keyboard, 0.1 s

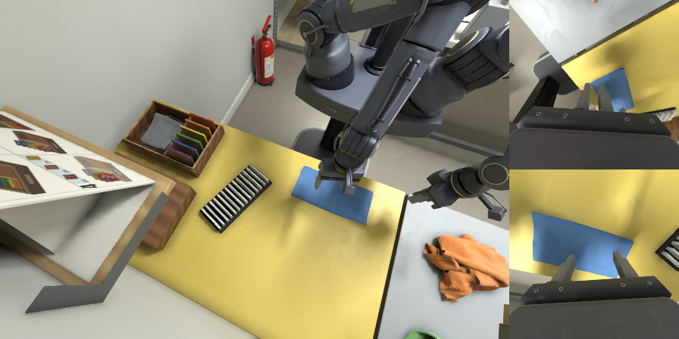R 209 712 267, -7 99 -10, -100 -6 7, 71. L 432 666 211, -23 97 8, -82 -15 -55, 14. Base. Camera 801, -4 91 42, 100 4 0

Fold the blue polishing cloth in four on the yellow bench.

R> d4 s5 i1 e3 l1 z3 L> d3 r3 s2 e2
